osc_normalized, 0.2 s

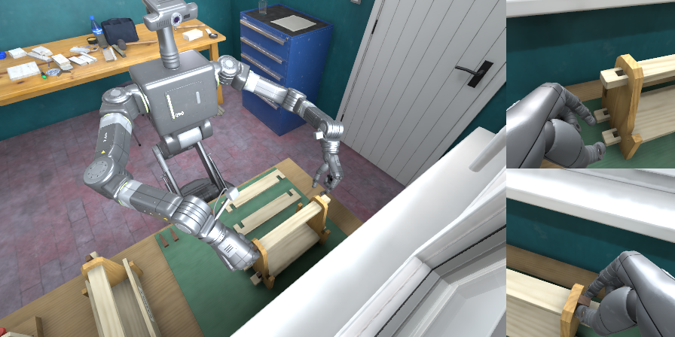R 694 -117 220, -4 49 -87, 100 1 -4, 2, tips 16 33 124, 16 55 126, 7 46 63, -10 43 56, -22 42 51. L 626 237 155, 1 -58 -82, -100 -2 0, 14, tips 15 -26 125, 16 -67 125, 7 -43 74, -10 -41 66, -21 -39 60. Base. Camera 908 -284 880, -52 39 -75, 59 81 1

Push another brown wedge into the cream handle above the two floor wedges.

[0.000, 0.000, 0.000, 0.000, 0.000, 0.000, 0.97, -0.007, -0.069, 0.019, -0.010, 0.068, 0.021, 0.000, 0.000, 0.000, 0.000, 0.000, 0.000, 0.000, 0.000, 0.000, 0.000, 0.000, 0.000, 0.000, 0.000, 0.000, 0.71, 0.000, 0.000, 0.000, 0.000, 0.000, 0.000, 0.000, 0.000, 0.000, 0.000, 0.000, 0.000, 0.000, 0.000, 0.000, 0.000, 0.000, 0.000]
